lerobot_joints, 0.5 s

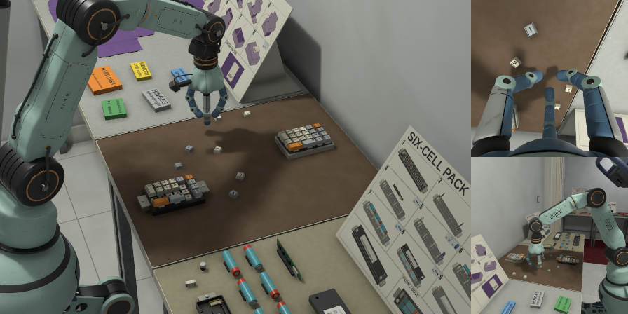R joints -20 11 98 -6 60 -46, 444 151 63, 0 -2 -100, 35 94 -2, 27, tips 0 -22 146, 19 11 146, -19 11 146. Torso joints 86. Base. Camera -119 -1418 1199, 30 74 -61, 93 -37 1
{"j1.pos": -20.3, "j2.pos": 10.6, "j3.pos": 97.8, "j4.pos": -6.1, "j5.pos": 59.9, "j6.pos": -46.3, "grip.pos": 19, "thumb_x.pos": 0.0, "thumb_y.pos": -21.5, "thumb_z.pos": 146.3, "index_x.pos": 18.8, "index_y.pos": 10.7, "index_z.pos": 146.3, "middle_x.pos": -18.7, "middle_y.pos": 11.2, "middle_z.pos": 146.3, "t1.pos": 85.9, "forward.pos": 0.0, "left.pos": 0.0, "turn_left.pos": 0.0}

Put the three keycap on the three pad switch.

{"j1.pos": -24.2, "j2.pos": 21.1, "j3.pos": 83.1, "j4.pos": -6.4, "j5.pos": 63.9, "j6.pos": -61.8, "grip.pos": 19, "thumb_x.pos": 0.0, "thumb_y.pos": -21.2, "thumb_z.pos": 146.4, "index_x.pos": 19.2, "index_y.pos": 10.5, "index_z.pos": 146.1, "middle_x.pos": -18.1, "middle_y.pos": 10.7, "middle_z.pos": 146.4, "t1.pos": 85.9, "forward.pos": -0.1, "left.pos": 0.0, "turn_left.pos": 0.0}
